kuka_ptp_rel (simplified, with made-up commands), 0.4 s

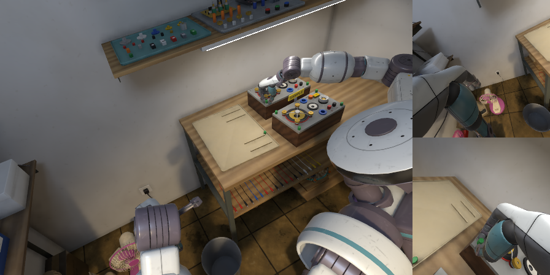R joints 145 73 -104 109 74 -62 39, 763 -408 130, 1 1 -100, 100 2 1, 5, tips 21 39 153, 24 73 154, 9 56 79. L joints 38 81 41 129 88 -98 33, 513 456 292, 0 0 -100, -100 0 0, 119, tips 21 14 152, 30 -130 154, 6 -130 154. Torso joints 272. Base. Camera 130 503 944, 59 -42 -69, -69 -71 -16

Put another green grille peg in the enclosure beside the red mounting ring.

R: GRIP(14.8)
R: SET_thumb({thumb_x 0.0, thumb_y 0.5, thumb_z 0.0})
R: SET_index({index_x -0.8, index_y 5.6, index_z -1.1})
R: SET_middle({middle_x 0.0, middle_y -1.2, middle_z 10.3})
L: PTP_REL {A1 -0.02, A2 0.02, A3 -0.04, A4 -0.02, A5 -0.02, A6 0.05, A7 -0.01}
